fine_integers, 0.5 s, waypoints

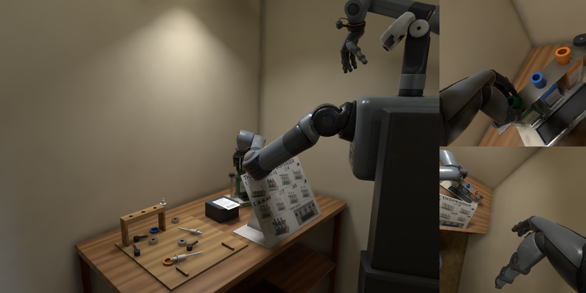R 387 117 691, -7 -39 -92, 89 39 -23, 96, tips 17 -13 122, 29 106 123, 6 107 125, -18 107 121. L 521 604 166, -2 -1 -100, -87 -48 2, 34, tips 18 -22 123, 26 -73 124, 6 -73 124, -14 -43 56. Base. Camera -967 267 653, 93 29 -23, 29 -96 -1
38702,11690,69055,15547,24862,-5631,9600,1684,-1275,12192,2906,10602,12347,560,10705,12460,-1797,10684,12106,52126,60407,16609,26877,-15843,-160,3423,1777,-2235,12325,2589,-7275,12432,560,-7342,12434,-1358,-4297,5597,0,0,0

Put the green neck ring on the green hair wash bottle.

38739,11692,69015,15548,24862,-5630,9600,1682,-1267,12195,2905,10594,12350,560,10697,12462,-1797,10676,12109,52123,60313,16267,26849,-15905,-173,1991,1787,-3294,12109,2601,-6857,12379,560,-6936,12292,-1347,-4301,5589,7,9,-5
